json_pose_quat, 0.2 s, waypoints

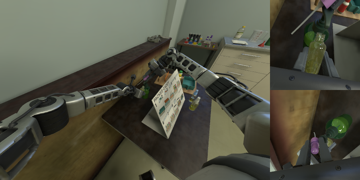R 582 -266 184, 23 60 -76, -27 -71 -65, 19. L 546 -224 90, 35 -68 -64, -85 -51 8, 32. Base. Head -19 41. Camera 120 -27 526, 71 -25 -66, -33 -95 0
{"right": {"position": [0.582, -0.266, 0.184], "rotation": [0.339, -0.923, 0.170, -0.062], "gripper": 0.019}, "left": {"position": [0.546, -0.224, 0.090], "rotation": [0.241, 0.797, -0.430, 0.349], "gripper": 0.032}, "base": [0.000, 0.000, 0.000], "head": [-0.332, 0.720]}

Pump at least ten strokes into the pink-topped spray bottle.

{"right": {"position": [0.581, -0.268, 0.163], "gripper": 0.000}, "left": {"gripper": 0.000}}
